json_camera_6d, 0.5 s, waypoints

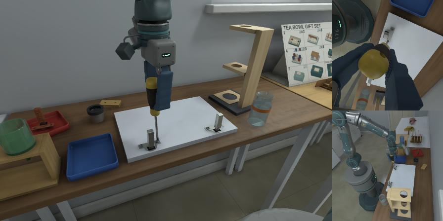R -26 -27 452, 0 85 53, -44 -48 76, 30. Base. Camera 378, 1 -85 -53
{"arm": {"position": [-0.026, -0.027, 0.452], "rotation": [-0.900, 0.229, -0.371, -0.436, -0.481, 0.760], "gripper": 0.030}, "base": [0.000, 0.000, 0.000]}

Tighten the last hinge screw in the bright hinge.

{"arm": {"position": [-0.022, -0.027, 0.451], "rotation": [0.013, 0.532, -0.847, -1.000, -0.003, -0.018], "gripper": 0.020}, "base": [0.000, 0.000, 0.000]}
